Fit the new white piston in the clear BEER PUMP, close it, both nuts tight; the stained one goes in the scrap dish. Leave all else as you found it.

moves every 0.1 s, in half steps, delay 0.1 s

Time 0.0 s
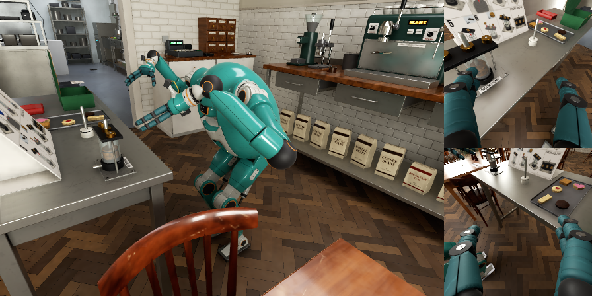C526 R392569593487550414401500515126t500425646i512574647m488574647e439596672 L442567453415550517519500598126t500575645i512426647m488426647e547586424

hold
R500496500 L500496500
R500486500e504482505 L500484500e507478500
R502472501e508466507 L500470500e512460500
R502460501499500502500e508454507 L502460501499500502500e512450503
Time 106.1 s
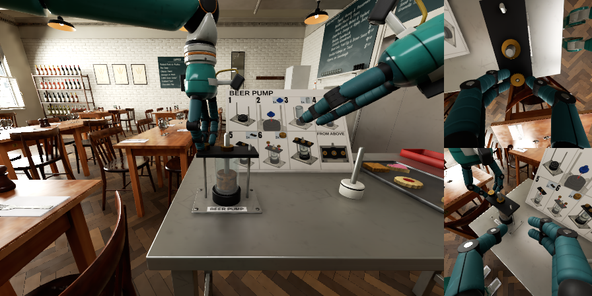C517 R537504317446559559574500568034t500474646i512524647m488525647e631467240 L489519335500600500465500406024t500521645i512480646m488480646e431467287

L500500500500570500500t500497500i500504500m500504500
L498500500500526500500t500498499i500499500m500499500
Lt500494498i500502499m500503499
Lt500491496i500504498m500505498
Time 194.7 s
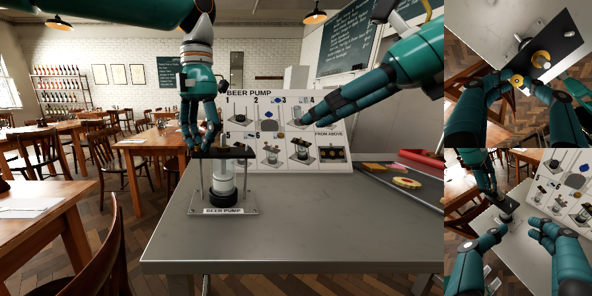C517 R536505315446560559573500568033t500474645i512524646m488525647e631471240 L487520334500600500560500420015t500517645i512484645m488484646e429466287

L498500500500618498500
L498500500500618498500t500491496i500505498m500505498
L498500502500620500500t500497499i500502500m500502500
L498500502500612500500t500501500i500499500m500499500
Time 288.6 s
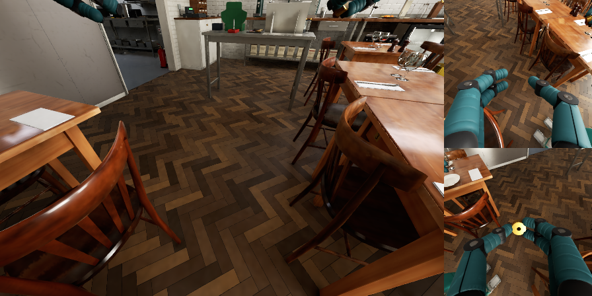C540 R538495321446561558573500568016t500483645i512515646m488515646e631464244 L460495320555559559573500432033t500526645i512475646m488476646e368483245

B503500499
B511501496
B523502492
B536502488
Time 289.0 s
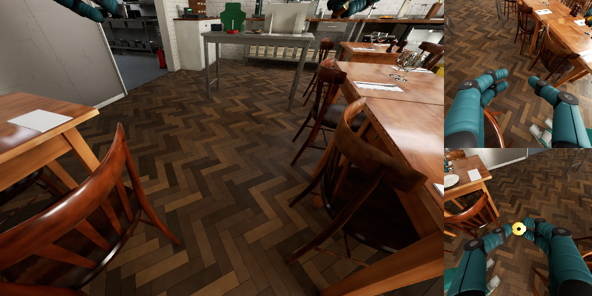C540 R538495321446561558573499568016t500483645i512515646m488515646e631464244 L460495320555559559573501432033t500526645i512475646m488476646e368484244

B547502484
B555503481
B560503479
B563503478
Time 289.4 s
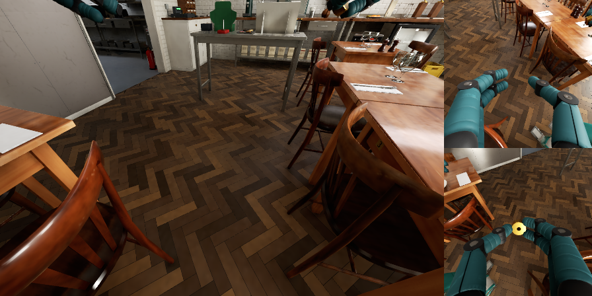C540 R538495321446561558573500568016t500483645i512515646m488515646e631464242 L460495320555560559573500432033t500526645i512475646m488476646e368483240

B564503477
B563503478
B559503480
B552503482
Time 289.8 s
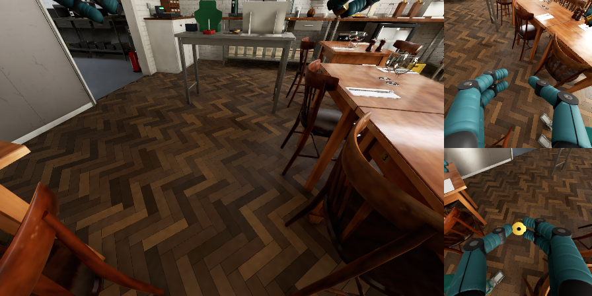C541 R538495321446561558573500568016t500483645i512515646m488515646e631464241 L460496320555560559573500432033t500526645i512475646m488476646e368483240

B543503484
Rt500513495i500492498m500492498 B532502488
B521501493
B509500497
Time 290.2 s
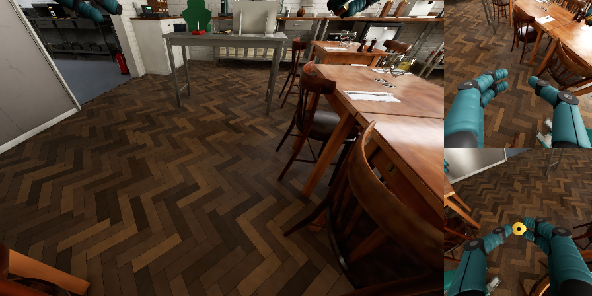C541 R538495321446562558573500568016t500483645i512516646m488516646e631464243 L460496320555560559573500432033t500526645i512475646m488476646e368483243

B504500499
B507500500
B515500500
B523500500
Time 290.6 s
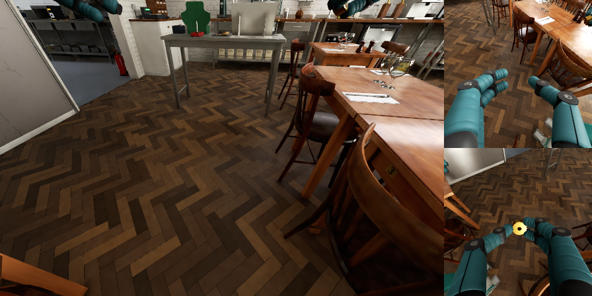C540 R538495321446561558573499568016t500484645i512516646m488516647e631464244 L460495320555559559573501432033t500526645i512475646m488476646e368484245

B531500500
B537500500
B541500500
B546501500
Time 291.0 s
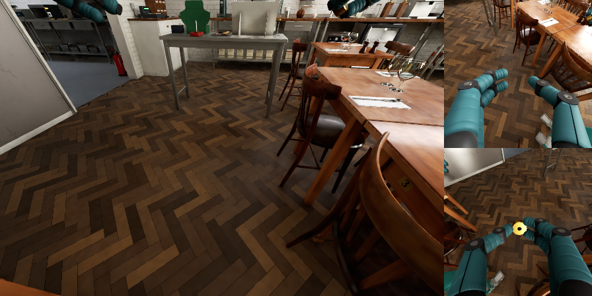C540 R538495321446561558573500568016t500484645i512516646m488516647e631464242 L460495320555559559573500432033t500526645i512475646m488476646e368483243

B552501500
B557500500
B561500501
B564500501
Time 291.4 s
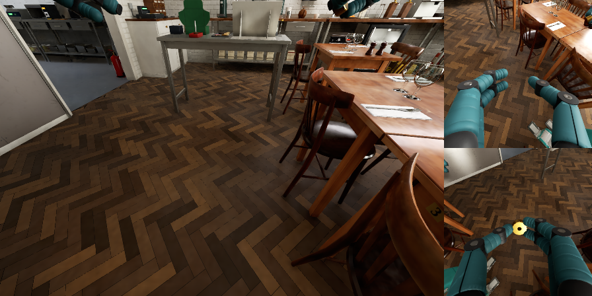C540 R538495321446561558573500568016t500484645i512516646m488516647e631464241 L460495320555559559573500432033t500526645i512475646m488476646e368483241

B566500500
B568500500
B571500500
B572500500
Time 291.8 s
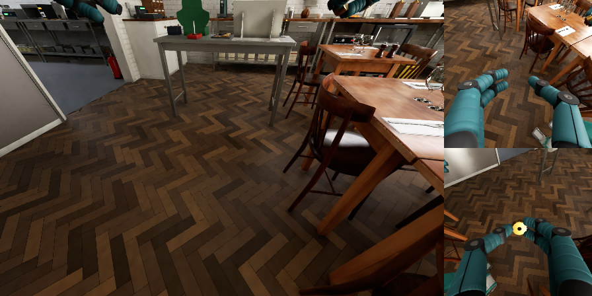C540 R538495321446561558573500568016t500484645i512516646m488516647e631464240 L460495320555559559573500432033t500526645i512475646m488476646e368483241

B573500500
Rt500511496i500490496m500490496 B573500500
B572500500
B570500500
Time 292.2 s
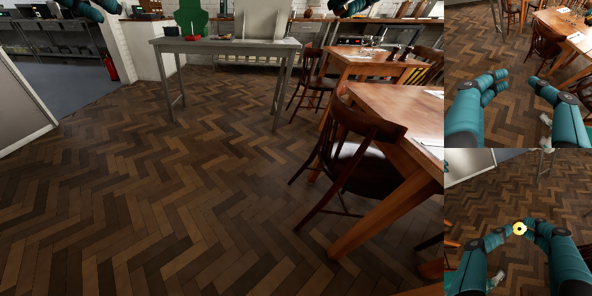C540 R538495321446561558573500568016t500483645i512516646m488516646e631464240 L460495320555560559573500432033t500526645i512475646m488476646e368483241

B568500500
B565500500
B562500501
B558500501
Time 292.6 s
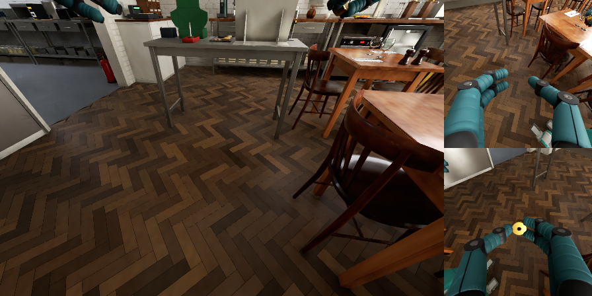C540 R538495321446561558573500568016t500483645i512516646m488516646e631464240 L460495320555560559573500432033t500526645i512475646m488476646e368483241

B554500500
B549500500
B544500500
B538500500
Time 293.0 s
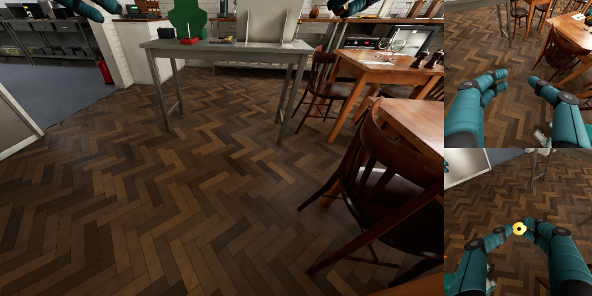C541 R538495321446561558573500568016t500483645i512516646m488516646e631464241 L460496320555560559573500432033t500526645i512475646m488476646e368483242

B532500500
B525500500
B519500500
B512500500
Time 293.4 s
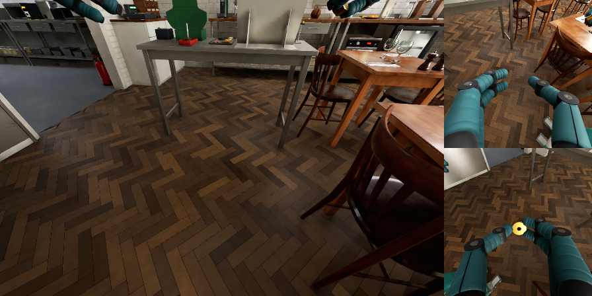C541 R538495321446561558573500568016t500483645i512516646m488516646e631464243 L460496320555560559573500432033t500526645i512475646m488476646e368483243

B506500500
B503500501
B505500503
B509500505
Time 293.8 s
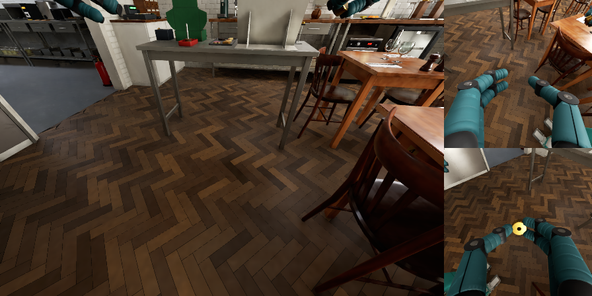C540 R538495321446561558573500568016t500483645i512516646m488516646e631464244 L460495320555559559573500432033t500526645i512475646m488476646e368483245

B515501507
B520501510
B524502512
B528502514
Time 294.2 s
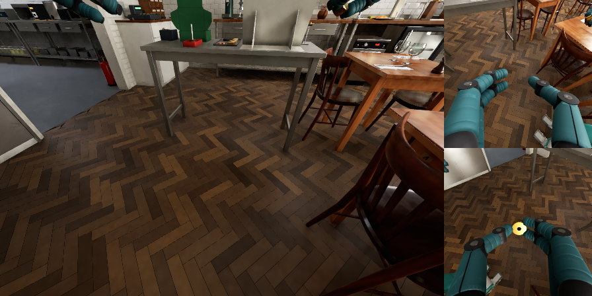C540 R538495321446561558573500568016t500483645i512516646m488516646e631464242 L460495320555559559573500432033t500526645i512475646m488476646e369483244

B532502516
B536503518
B539503520
B543503522
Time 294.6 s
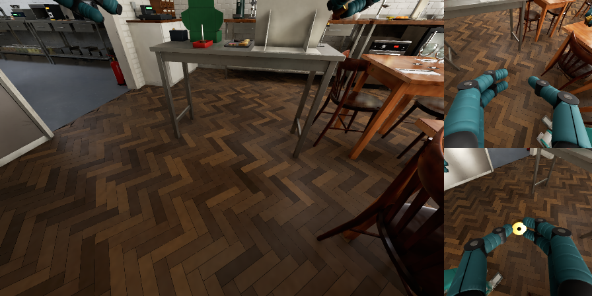C540 R538495321446561558573500568016t500483645i512516646m488516646e631464241 L460495320555559559573500432033t500526645i512475646m488476646e369483244

B547504524
B550504526
B554505528
B556505529
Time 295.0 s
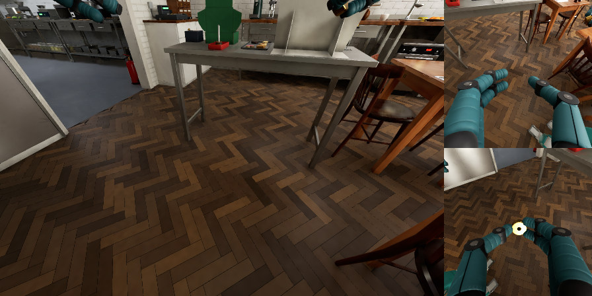C540 R538495321446561558573500568016t500483645i512516646m488516646e631464240 L460495320555559559573500432033t500526645i512475646m488476646e369483243

B560505531
B562505532
B565506534
B567506534
